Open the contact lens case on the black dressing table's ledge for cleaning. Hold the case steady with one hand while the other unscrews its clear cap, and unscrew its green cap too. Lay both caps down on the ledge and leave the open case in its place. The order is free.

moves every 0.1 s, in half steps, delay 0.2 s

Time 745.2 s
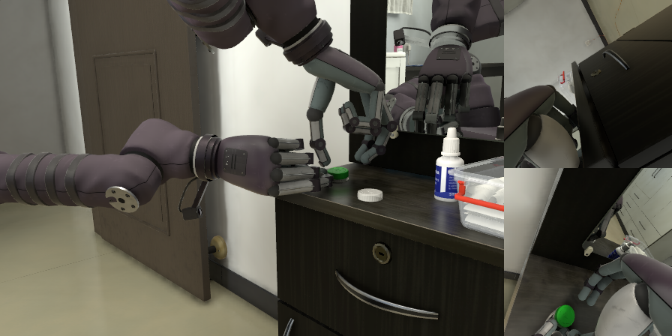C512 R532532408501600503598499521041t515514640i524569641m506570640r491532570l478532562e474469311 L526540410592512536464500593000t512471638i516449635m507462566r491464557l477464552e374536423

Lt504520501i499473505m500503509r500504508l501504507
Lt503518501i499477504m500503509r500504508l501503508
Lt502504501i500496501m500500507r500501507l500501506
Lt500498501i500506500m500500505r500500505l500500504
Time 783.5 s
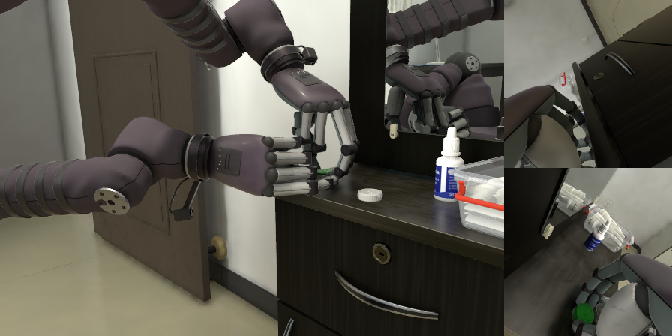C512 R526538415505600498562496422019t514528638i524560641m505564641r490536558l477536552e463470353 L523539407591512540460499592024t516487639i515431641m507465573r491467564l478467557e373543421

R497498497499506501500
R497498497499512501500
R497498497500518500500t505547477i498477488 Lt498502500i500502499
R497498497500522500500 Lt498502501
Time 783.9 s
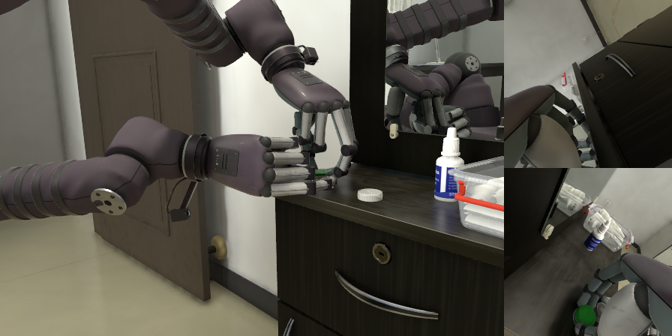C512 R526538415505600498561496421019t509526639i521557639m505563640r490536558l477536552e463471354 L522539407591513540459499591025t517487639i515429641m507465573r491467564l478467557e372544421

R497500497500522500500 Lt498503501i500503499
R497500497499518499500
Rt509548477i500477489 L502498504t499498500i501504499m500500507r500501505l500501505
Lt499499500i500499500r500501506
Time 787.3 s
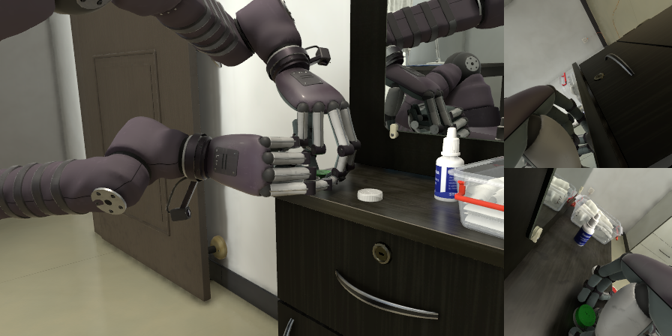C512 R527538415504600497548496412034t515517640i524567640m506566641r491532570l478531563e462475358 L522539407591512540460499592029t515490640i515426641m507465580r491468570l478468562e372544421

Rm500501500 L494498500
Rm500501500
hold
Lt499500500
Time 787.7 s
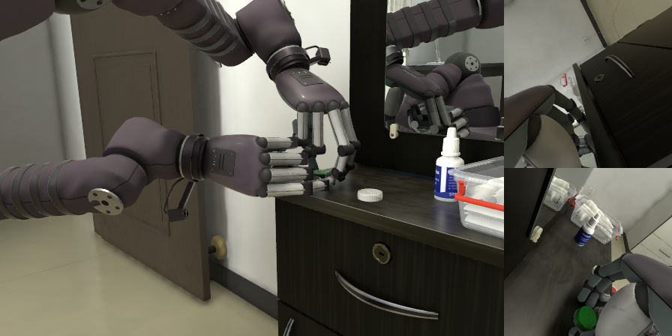C512 R526538415504600497548496412034t515517640i524567640m506566640r491532570l478531563e462475358 L521539407591512540460499592029t515490640i515426641m507465580r491468570l478468562e371544422

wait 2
R496496499501504499500t500503500i500499500m500499500 L496498499
R494496497500506500500t501509499i500496499m500496499r500500498l500501498 L494498500
R491496495501510501500t501504500i500498500m500498500r500500499l499500500
R493496493501514501500t500499500m500500501r500500501 L494498500
R493498493501514501500t500496500m500501500r500500501l500500501
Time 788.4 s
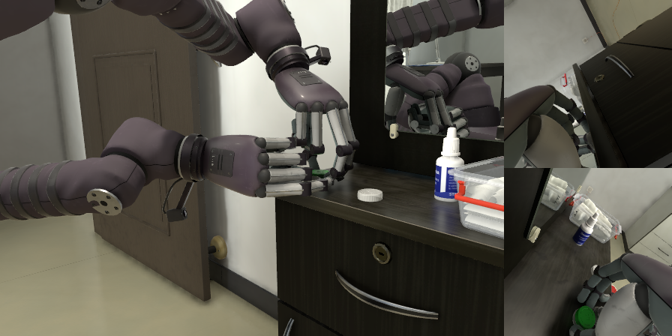C512 R526538414504600497546496411027t515523639i524564640m506564640r491532569l478532561e461475359 L521539407591512540460499592029t515490640i515426641m507465580r491468570l478468562e371545422

R493498493500512500500i500501500r500500501 L496496499
hold
hold
hold
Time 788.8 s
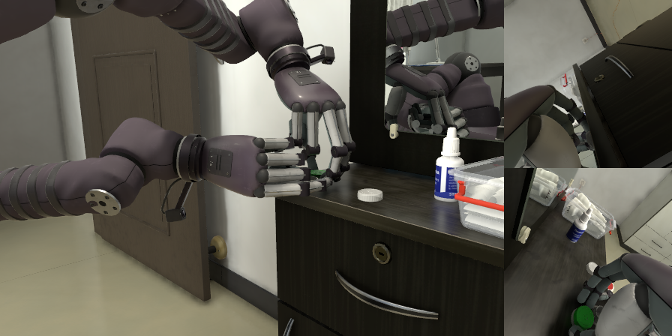C512 R525538413503600498539497408031t515519639i524565640m506565640r491532570l478532562e461476359 L520539407591512540460499592029t515490640i515426641m507465580r491468570l478468562e370545422

hold
Rt500505500i500496500m500496500 Li500501499
hold
Ri500496500m500496500
Ri500500499m500499500
Rt500509498i499497499m500496498r500500497l500500498
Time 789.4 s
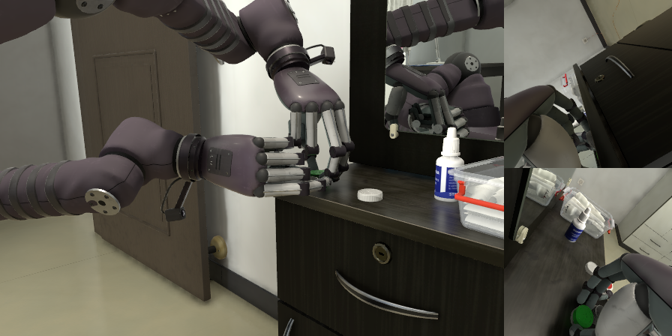C512 R525538413503600497539496408026t515521639i524562640m506563640r491532570l478532562e461476359 L520539407591512540460499592029t515490640i515427640m507465580r491468570l478468562e370545422

Rt501516496i499494498m500493497r500500496l500500497 Li500500501
Rt501517496m500492496
Rt501516496i499493498m500489496r500500496l500500497
R497496500t500513497i499495498m500490496r500501496l500501497
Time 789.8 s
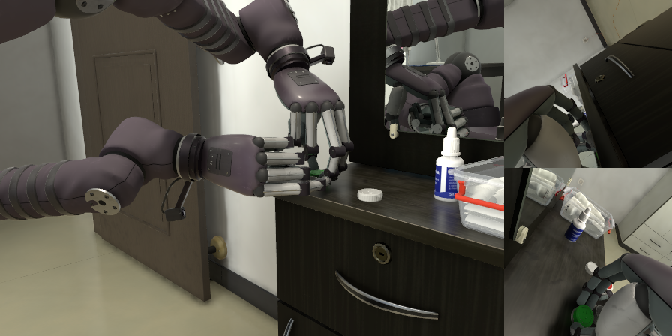C512 R525538413503600497539496408022t516524639i523559639m506563640r491532567l478532560e461476359 L520539407591512540460499592029t515490640i515427641m507465580r491468570l478468562e370545422

Rt500510498i499496499m499492497l500501497
Rr500501497l500501497
Rr500501497l500501497
Rr500501497
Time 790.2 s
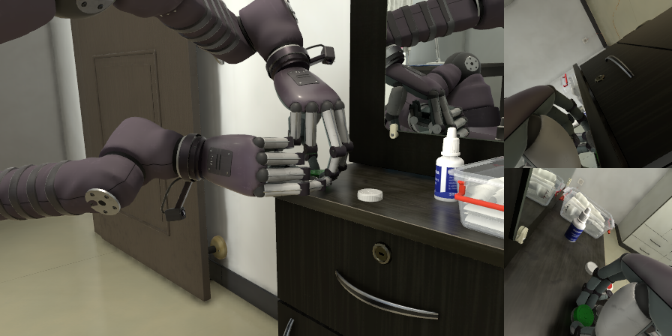C512 R525538413503600497539496408022t516524639i523559639m506562640r491533563l478533557e461476360 L520539407591512540460499592029t515490640i515427641m507465580r491468570l478468562e370545422

Rt499511498r500501497l500501497
hold
Ri500497499r500502498l499501498
hold
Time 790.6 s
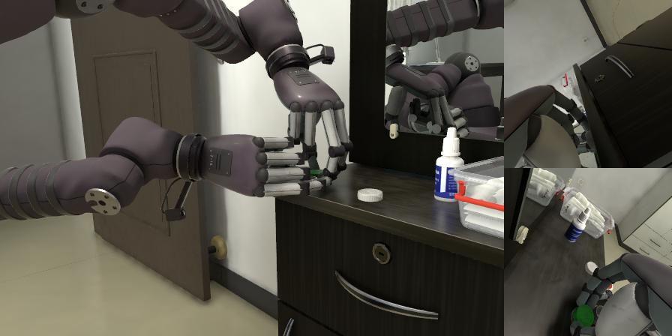C512 R525538413503600497539496408022t516524639i523559640m506562640r491534559l478534553e461476360 L520539407591512540460499592029t515490640i515427641m507465580r491468570l478468562e370545422

hold
R499498499500498500500t501518495i499494498m500489496
R500498500500494500500t501523493i498491497m500487495
R501498501500490500500t501524493m500486495l500501500
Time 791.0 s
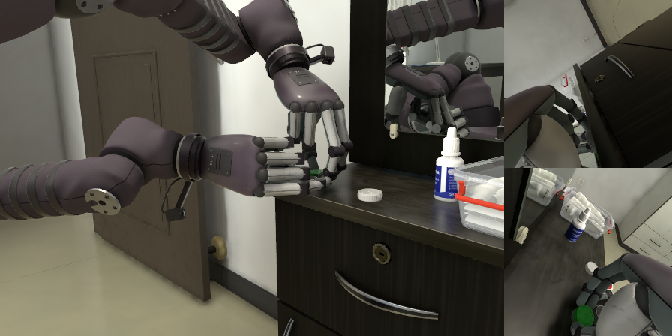C512 R525538413503600497539496408022t515524639i523559640m506562640r491536557l477535552e461476360 L520539407591512540460499592029t515490640i515427641m507465580r491468570l478468562e370545422

R503498503500488500500t501524493i499490497m500485494
R504496501501488499500
R504496501501486499500
R504496501500488500500
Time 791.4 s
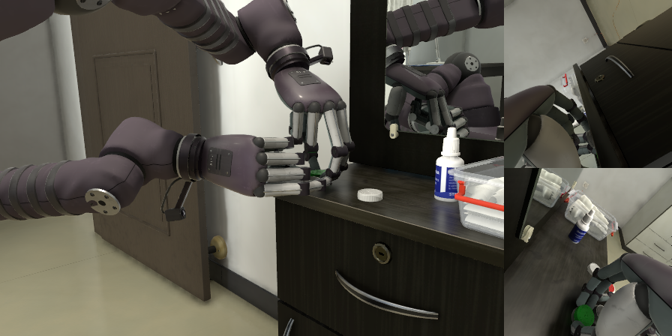C512 R526538414503600498545496411020t515525639i524558640m506562640r491536557l477536552e462475358 L520539407591512540460499592029t515490640i515427641m507465580r491468570l478468562e370545422

R503498503500490500500
hold
hold
hold
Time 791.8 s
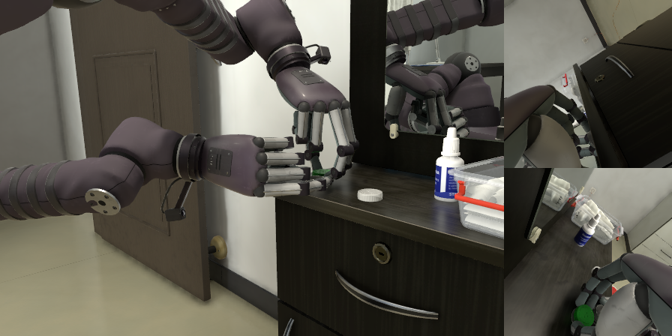C512 R527538414503600498550497413020t515525639i524557640m506562640r491536557l477536552e462474357 L520539407591512540460499592029t515490640i515427641m507465580r491468570l478468562e370545422

R497496500500502500500 L499498501
R497496500500506500500 L500498503500502500500
R497496500500508500500 L502498504
R499496499501508499500 L503498506500504500500
R497496497501506499500 L503498506500504500500
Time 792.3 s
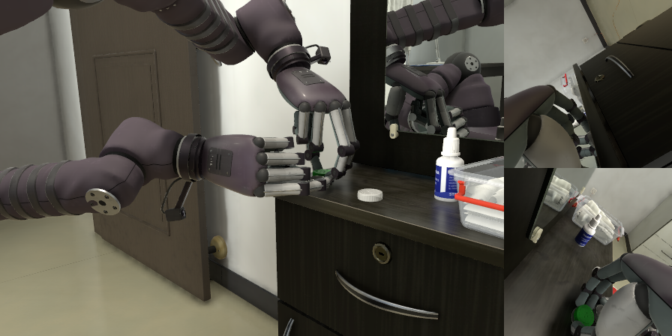C512 R527538414503600498549497413020t515525639i524557640m506562640r491536557l477536552e462474358 L521539407591512540460499592029t515490640i515427641m507465580r491468570l478468562e370545422

R497498497500504500500 L505498507500504500500
L503498506500504500500
L503498506
hold
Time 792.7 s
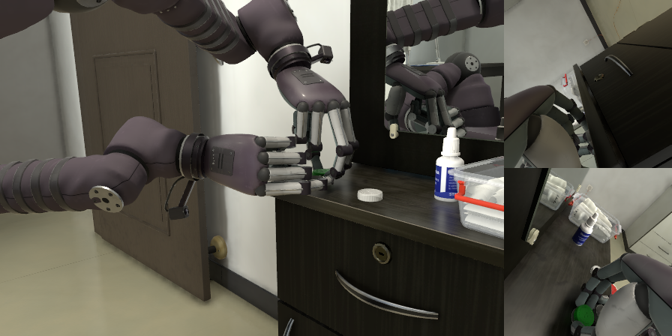C512 R527538414503600498546497411020t515525639i524557640m506562640r491536557l477536552e461475359 L522539408592513538462499593029t515490640i515427641m507465580r491468570l478468562e371541424

hold
hold
Lt500496500i500506500
hold
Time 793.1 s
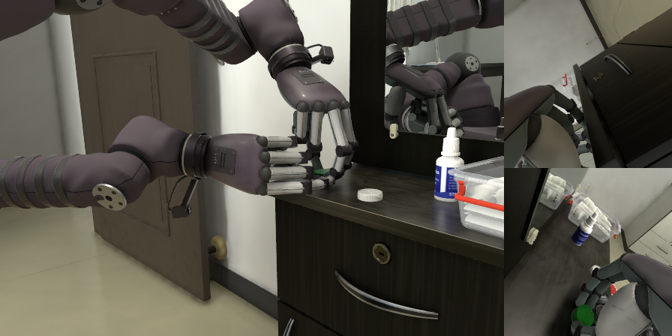C512 R527538414503600498545497411020t515525639i524557640m506562640r491536557l477536552e461475359 L522539409592513537463499593029t515490640i515427641m507465580r491468570l478468562e371539425

Li500506500
Lt500498500i500501499
Lt500497500
Lt500496500
Lt500496500
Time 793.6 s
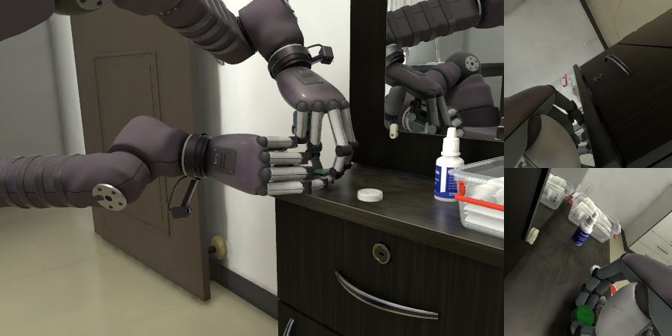C512 R527538414503600498545497411020t515525639i524557640m506562640r491536557l477536552e461475359 L522539409592513537463499593022t515484640i515430641m507465580r491468570l478468562e371539425

Lt500500499
Lt500497499i500506499m500500499r500500499
Lt501493499i501510498m500500496r500500496l500499497
Lt501489499i501512497l500500497
Lm500500496r500500496l500500497
Lt500489498i500511497m500500496r500499496l500499497
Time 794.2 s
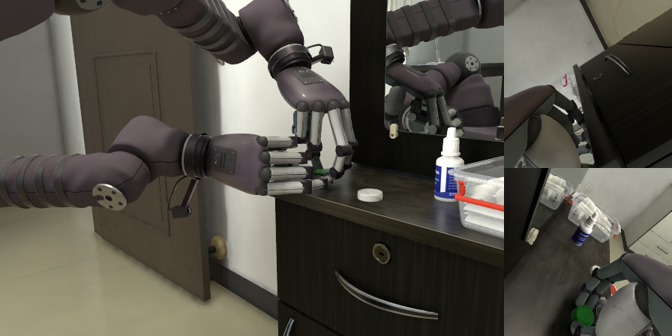C512 R527538414503600498545497411020t516525639i524557640m506562640r491536557l477536552e461475359 L522539409592513537463499593019t515482639i515432640m507465577r491468568l478468561e371539425

Lm500500496l500499497
Lm500500496r500499497l500499497
Rt501527491i497489495m500483492 Lt501490498m500500496r500499497l500499497
Rt501531489i497487494m500482491 Lm500500496r500499497l500499497
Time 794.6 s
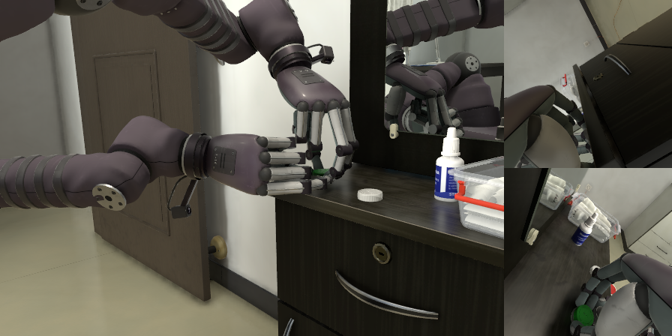C512 R527538414503600498545496411020t516525639i524557640m506562640r491536557l477536552e461475359 L522539409592513537463499593017t515481639i515433640m507465572r491467563l478467556e371539425

Rt501534488i497485494m499480491 Lm500499496r500499497l500499497
Rt500528491i498489496m499484493 Lr500499497
Rt500527491 Lt500491499i501509498m500498498r500499498l499499499
Rt500531489i498488495m499482492 Lt500490499r500498498l499499499
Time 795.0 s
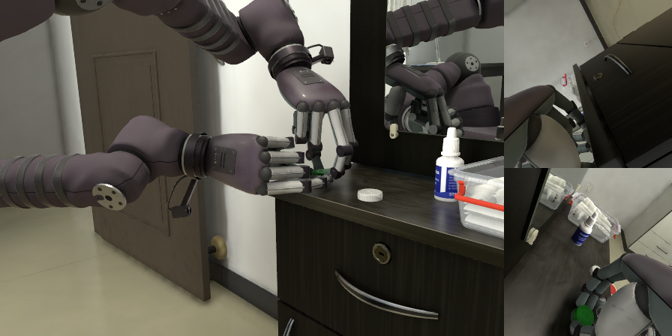C512 R527538414503600498545496411020t517525639i523557639m506561640r491536557l477536552e461475359 L522539409592513537463499593017t515481639i515434640m507464567r491465559l478466553e371539425

Rt499524493i498491497m499485494
Rt499527491i498489496m499484493 Lt501489498i501510498
Rt500530490i498487495m500482492
Rt500534488i498485494m500480491
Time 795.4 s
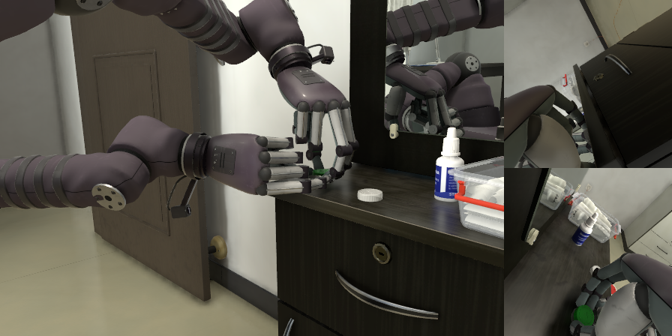C512 R527538414503600498545497411020t517525639i523558640m506562640r491536557l477536552e461475359 L522539409592513537463499593018t515481640i515434640m507462566r491463557l477465552e371539425

Lt501488498
hold
hold
R497498500500496500500
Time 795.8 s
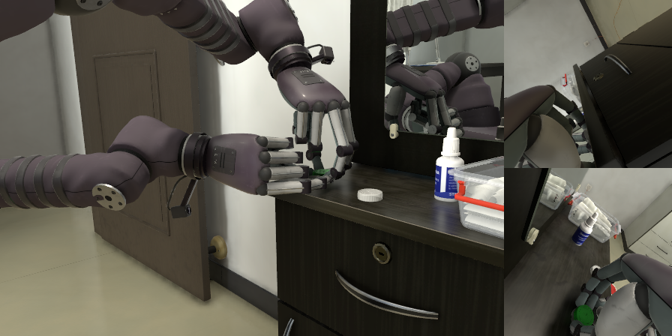C512 R527538414503600498545497411019t517525639i524557640m507562640r491536557l477536552e461475359 L522539409592513537463499593017t515480639i515434640m507462566r491463557l477465552e371539425

R497498500500494500500 L501498499
R497498500501490499500
R496496502501490499500
R494496500500490500500
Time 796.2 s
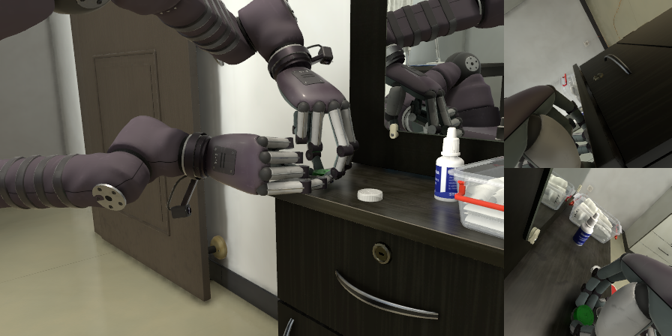C512 R527538414503600498547496412019t517525639i524557640m507562640r491536557l477536552e461475359 L522539409592513537463499593017t515480639i515434641m507462566r491463557l477465552e371540425

R494496500500490500500 L500498497
R494498500500492500500 L500498497499502499500
hold
hold
